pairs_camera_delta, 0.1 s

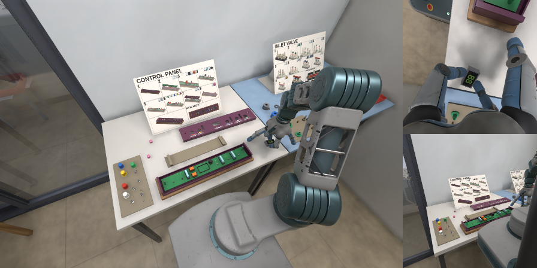R 342 36 867, 0 61 79, 10 -79 61, 27, tips 0 -23 157, 106 0 152, 0 23 158, -108 0 151. Base. Head -23 52. Camera 758, 0 -61 -79

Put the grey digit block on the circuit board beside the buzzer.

position x=-30 y=-13 z=-37 rotation rx=+0.0 ry=-0.5 rz=-0.6 grip=-15 thumb thumb_x=+0 thumb_y=+6 thumb_z=-2 index index_x=-3 index_y=+0 index_z=+1 middle middle_x=+0 middle_y=-10 middle_z=-4 ring ring_x=+0 ring_y=+0 ring_z=+0 | base forward=+0 left=+0 turn_left=+0.0 | head pan=+0.1 tilt=+0.0
